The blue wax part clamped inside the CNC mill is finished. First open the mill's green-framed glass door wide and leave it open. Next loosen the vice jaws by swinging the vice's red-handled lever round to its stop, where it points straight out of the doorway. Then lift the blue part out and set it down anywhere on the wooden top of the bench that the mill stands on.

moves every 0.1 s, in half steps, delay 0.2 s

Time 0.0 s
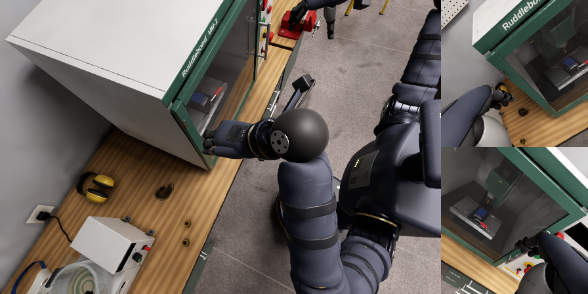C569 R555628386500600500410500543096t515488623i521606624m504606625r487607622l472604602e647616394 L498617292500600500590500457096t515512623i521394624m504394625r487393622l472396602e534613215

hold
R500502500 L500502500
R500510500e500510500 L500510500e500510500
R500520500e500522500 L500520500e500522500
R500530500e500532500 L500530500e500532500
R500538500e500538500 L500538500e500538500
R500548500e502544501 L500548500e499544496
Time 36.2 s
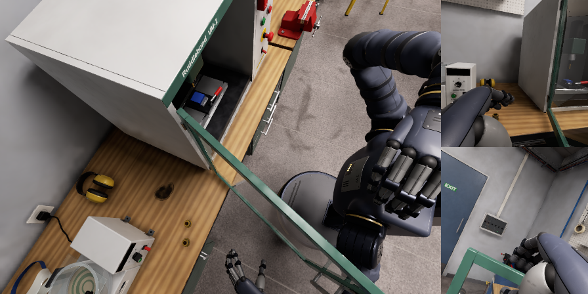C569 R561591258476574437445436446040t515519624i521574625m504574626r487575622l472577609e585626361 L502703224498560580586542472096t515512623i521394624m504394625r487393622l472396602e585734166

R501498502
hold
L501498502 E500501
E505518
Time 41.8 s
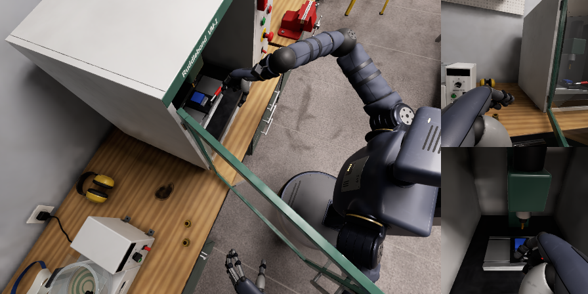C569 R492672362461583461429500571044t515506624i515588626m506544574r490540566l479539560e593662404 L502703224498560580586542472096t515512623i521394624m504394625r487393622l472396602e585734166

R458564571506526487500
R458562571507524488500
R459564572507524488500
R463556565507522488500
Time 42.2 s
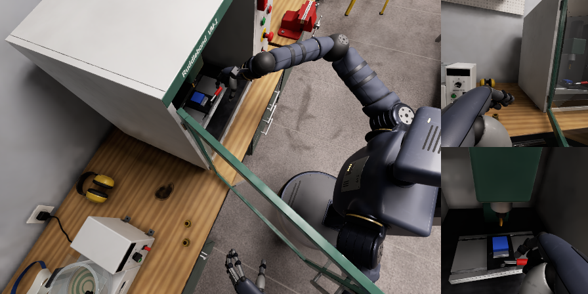C569 R483685377463588471444503583044t515506624i515588626m506544574r490540566l479539560e587665401 L502703224498560580586542472096t515512623i521394624m504394625r487393622l472396602e585734166

R473540546505518492500
R484524527502512496500
hold
R499502503
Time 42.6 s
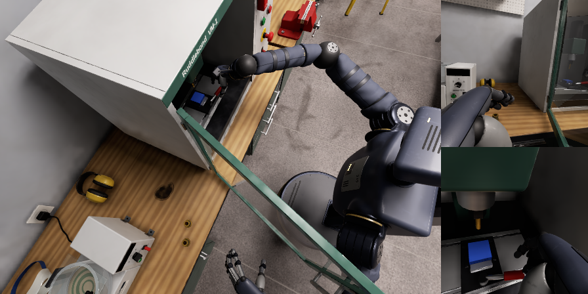C569 R476697391467592480457504590044t515506624i515588626m506544574r490540566l479539560e580669397 L502703224498560580586541472096t515512623i521394624m504394625r487393622l472396602e585734166

hold
R501500502
hold
hold
R502508499
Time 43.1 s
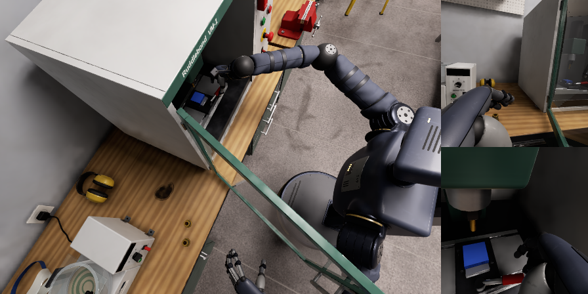C569 R475699393467593482459504591044t515506624i515588626m506544574r490540566l479539560e579669396 L502703224498560580586541472096t515512623i521394624m504394625r487393622l472396602e585734166

R502522499
R502538499502500499500
R503546498
R513540494
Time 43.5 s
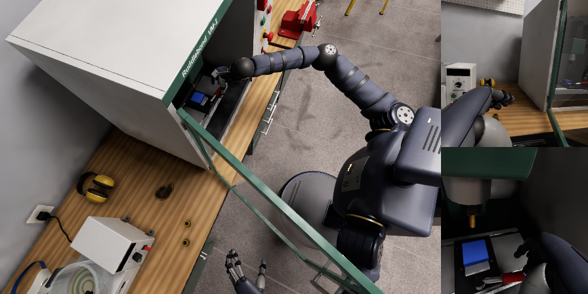C569 R475702393467593482460504591044t515506624i515588626m506544574r490540566l479539560e580670397 L502703224498560580586542472096t515512623i521394624m504394625r487393622l472396602e585734166

R526526488500502500500e518504517
R532510479500512500500e513490508
R531502470499522498500
R525500462501528497500
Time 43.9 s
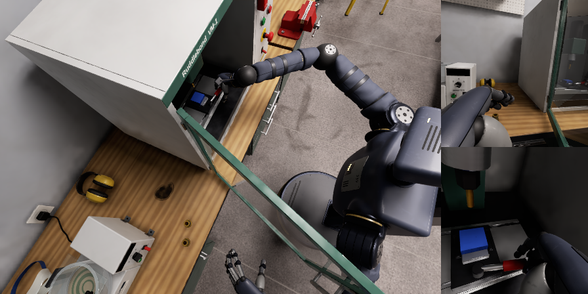C569 R479709391467593483461503592044t515506624i515588626m506544574r490540566l479539560e582673399 L502703225498560580586541472096t515512623i521394624m504394625r487393622l472396602e585734166

R520498458501530497500i499496500
R515498454501528497500i499495500
R510498453499528498500i500494500
R504498452500528500500i500493500
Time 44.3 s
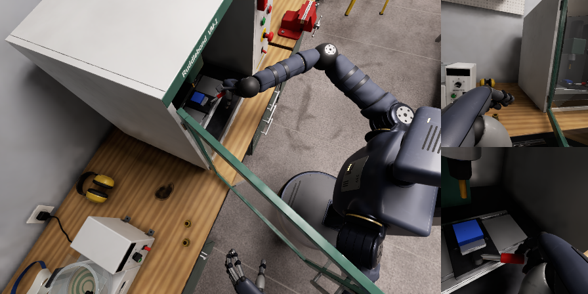C569 R484709384465593490480503598046t515506624i515591625m506544574r490540566l479539560e580670397 L502703224498560580586541472096t515512623i521394624m504394625r487393622l472396602e585734166

R499498451501526497500
R493498449501524497500i500493500
R488498453499520498500i500493500
R489498462500514500500
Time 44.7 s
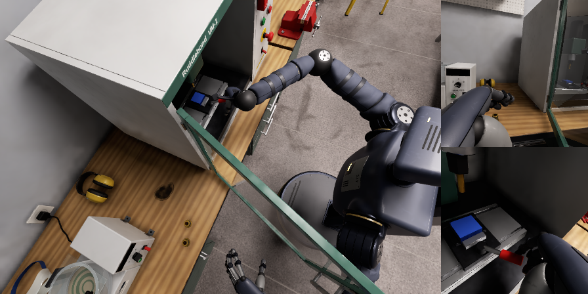C569 R484709375465594497500503600045t515506624i515590625m506544574r490540566l479539560e573669390 L502703225498560580586541471096t515512623i521394624m504394625r487393622l472396602e585734166

R492498474i501493500
R496498486500502500500
hold
Ri501493501
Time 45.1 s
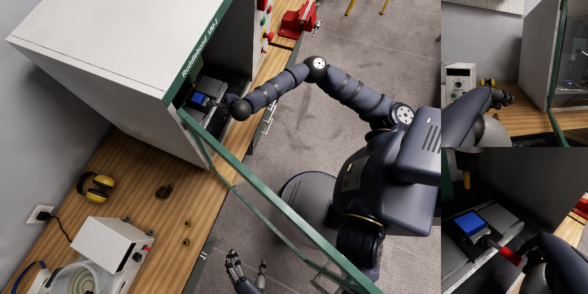C569 R483709368465594500509503600045t515506624i514588625m506544574r490540566l479539560e568668382 L502703224498560580586541472096t515512623i521394624m504394625r487393622l472396602e585734166

hold
hold
R500488500500498500500
R501476504500496500500
R498462516499496503500i501493500
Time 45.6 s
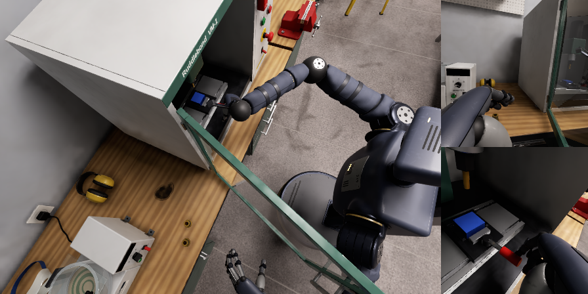C569 R483709368465594500510503599045t515506624i515588625m506544574r490540566l479539560e567668382 L502703225498560580586541472096t515512623i521394624m504394625r487393622l472396602e585734166

R493454526502496506500
R474470536504502514500i500502500
R452494541505510523500i500505500
R440510539506514527500i500506500 L500500500
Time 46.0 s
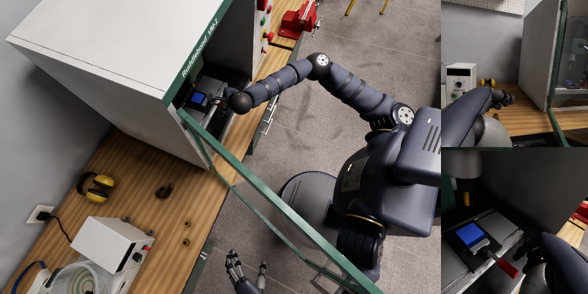C569 R481701372462592500507503600041t515506624i515581626m506544574r490540566l479539560e569665383 L502703224498560580586542472096t515512623i521394624m504394625r487393622l472396602e585734166

R435514540507516529500
R438514540509516528500
R440512539509514528500
R451510532505512523500
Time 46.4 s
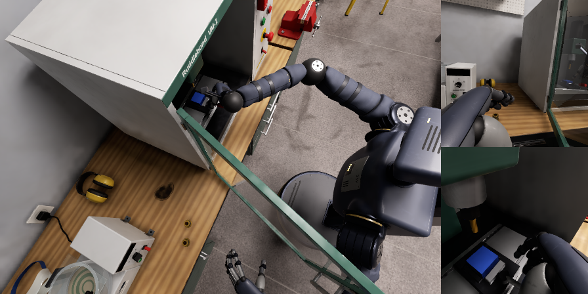C569 R468703381445583509518501598044t515506624i515587626m506544574r490540566l479539560e566668380 L502703224498560580586542472096t515512623i521394624m504394625r487393622l472396602e585734166

R466506522504508517500
R483504511504504509500 L500500500
hold
hold
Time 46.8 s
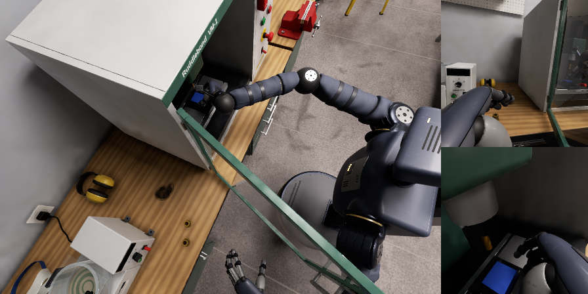C569 R458704388435574517525500597044t515506624i515587626m506544574r490540566l479539560e562673374 L502703224498560580586541472096t515512623i521394624m504394625r487393622l472396602e585734166

hold
R493506504499500498500
R486512507497500495500
R481520508497500492500
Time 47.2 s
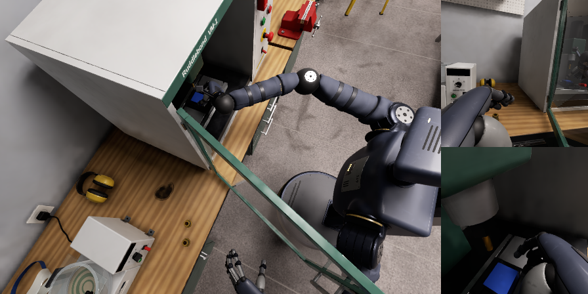C569 R458704388435574517525499597044t515506624i515587626m506544574r490540566l479539560e561673374 L502703224498560580586541472096t515512623i521394624m504394625r487393622l472396602e585734166

R478524510499500491500
R481524508499500491500
R487522506497500492500
R493516504497500492500
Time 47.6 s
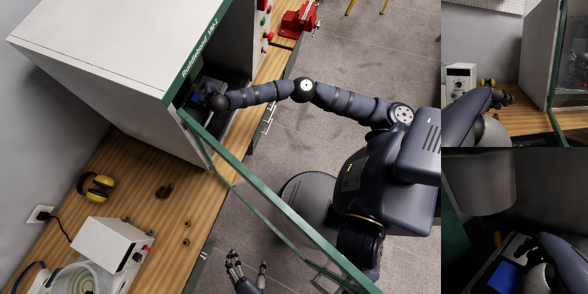C569 R454709390439578516525500597044t515506624i515587626m506544574r490540566l479539560e558676367 L502703224498560580586542472096t515512623i521394624m504394625r487393622l472396602e585734166

R497510502
R500504500
hold
hold
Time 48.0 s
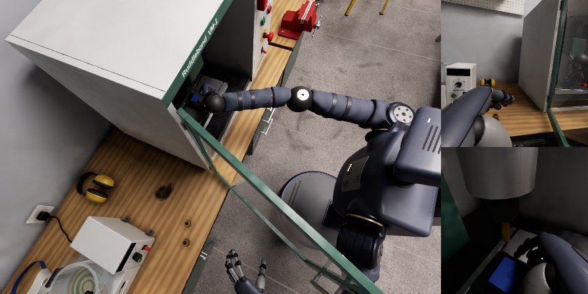C569 R453712390443581515525500597044t515506624i515587626m506544574r490540566l479539560e555679359 L502703224498560580586542472096t515512623i521394624m504394625r487393622l472396602e585734166

Rt500504500i500497500
Rt500512500i500489500
Ri500489500
Rt500510500i500489500
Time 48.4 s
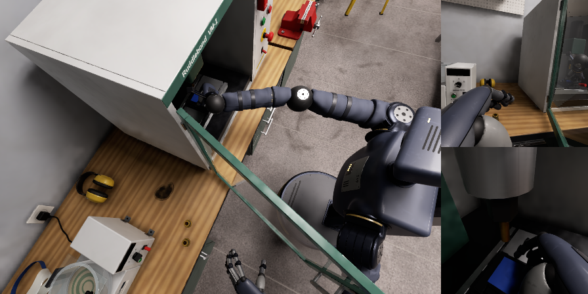C569 R453712390442580515525500597042t515508624i515586626m506544574r490540566l479539560e555679360 L502703224498560580586542472096t515512623i521394624m504394625r487393622l472396602e585734166

Rt500503500i500497500r500500499
Rt501510498i501491498m500500497r500500497l500500498
Rt502518497i502484497
Rt502519497i502483497m500500497r500500497l501500497
Rt501522496i502480496m500500497r500500497
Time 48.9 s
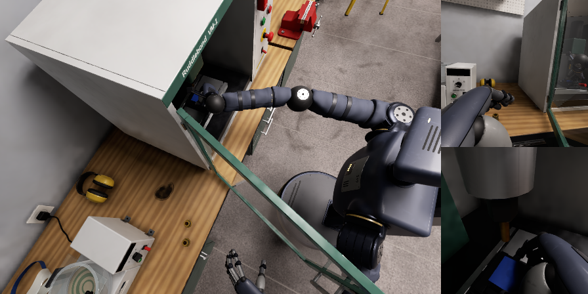C569 R453712390442580515525500597031t515515625i515578626m506544574r490540565l479539559e555679360 L502703224498560580586542472096t515512623i521394624m504394625r487393622l472396602e585734166

Rm500500497r500500497l501501497
Rm500500497r500500497
Rm500500497r500500497l500500498
Rm500500497l500500498
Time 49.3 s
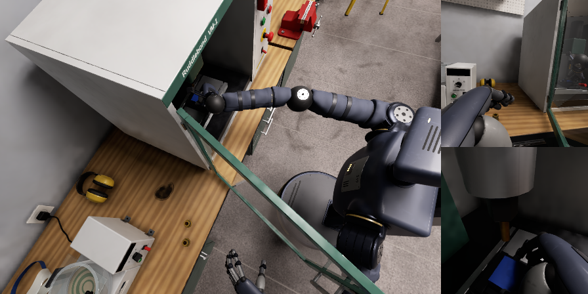C569 R453712390442580515525500597029t515516624i516577625m506544569r490540562l479539556e555679359 L502703224498560580586542472096t515512623i521394624m504394625r487393622l472396602e585734166

Ri502480496m500500497r500501497l500500498
hold
Rm500500497l500501498
hold
R499498503m500501498r499501499
hold
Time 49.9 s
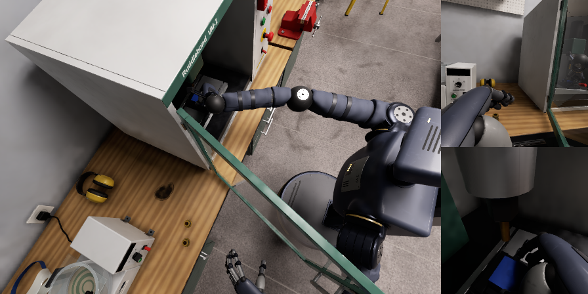C569 R453712390442580515525500597029t515516624i515577625m506544564r491541557l479541552e555679359 L502703224498560580586541472096t515512623i521394624m504394625r487393622l472396602e585734166

R501500502
Rr500502499l500501500
R501496502
R501492502
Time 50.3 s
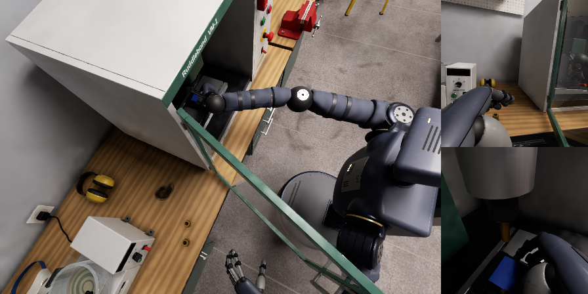C569 R453712390442580515525500597029t515516624i515577625m506545562r490542556l478541551e555679359 L502703224498560580586542472096t515512623i521394624m504394625r487393622l472396602e585734166

R503484501
R506474498
R516466495
R527462487
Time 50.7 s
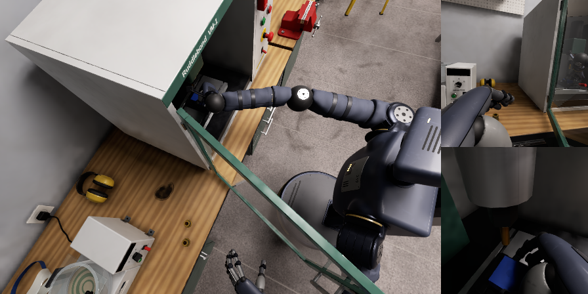C569 R453710390443580515525500597029t515516624i515577625m506545562r490543556l478542551e555678359 L502703224498560580586541472096t515512623i521394624m504394625r487393622l472396602e585734166

R541462478
R554464472
R564468466499498498500
R568476458499492498500
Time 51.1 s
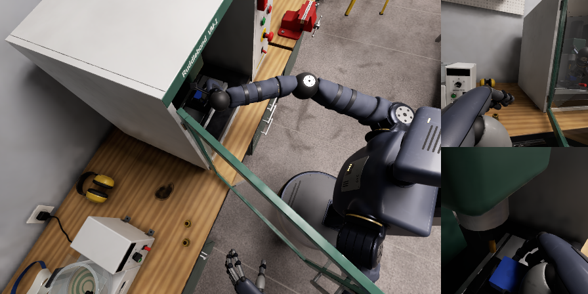C569 R458703388442580515525500597029t514516624i516577625m506545562r490543556l478542551e559672368 L502703224498560580586541472096t515512623i521394624m504394625r487393622l472396602e585734166

R573484450499486498500
R575494446499482498500
R576500441500478500500
R575500439500476500500
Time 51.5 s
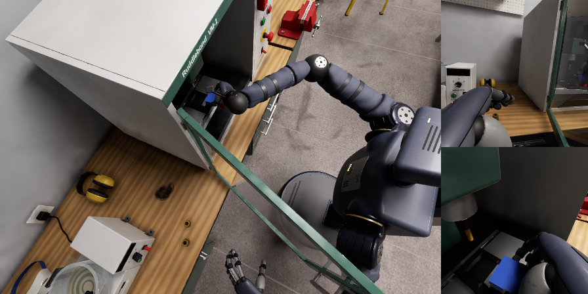C569 R475697378442580511518500598029t514516624i516577625m506545562r490543556l478542551e568666382 L502703224498560580586541472096t515512623i521394624m504394625r487393622l472396602e585734166

R573506440499476498500
R572514441499476498500
R562534448499478498500e521516529
R548556459499482498500
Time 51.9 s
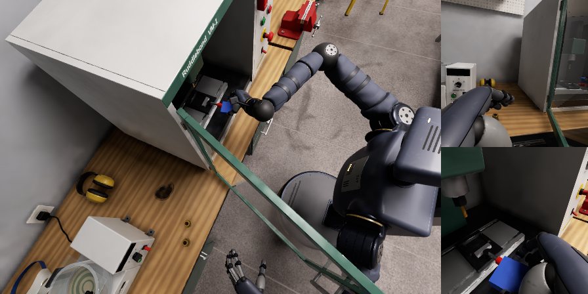C569 R490698365440580501502499600029t514516624i516577625m506545562r490543556l478542551e577664391 L502703224498560580586542472096t515512623i521394624m504394625r487393622l472396602e585734166

R529576474499488498500
R511584488
R501588497
R497588499
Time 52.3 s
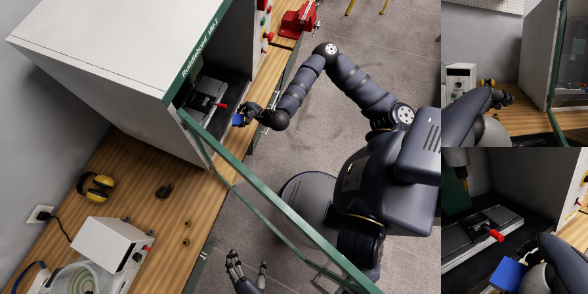C569 R499711357441580495491500600029t514516624i516577625m506545562r490543556l478542551e580668396 L502703224498560580586542472096t515512623i521394624m504394625r487393622l472396602e585734167

R497588502
R497586502
R498572504
R498550501
